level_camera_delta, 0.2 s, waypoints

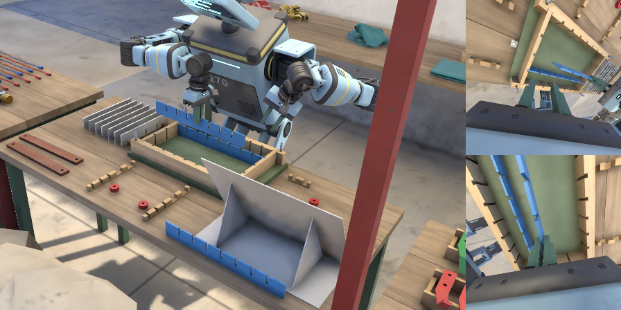R -79 819 1609, 0 100 0, -60 0 -80, 4. L 159 752 1474, -35 90 25, -83 -43 36, 30. Base. Camera 960, 3 51 86, 100 -5 0

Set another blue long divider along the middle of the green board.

R516507489500498500496 L500500500 B500500500
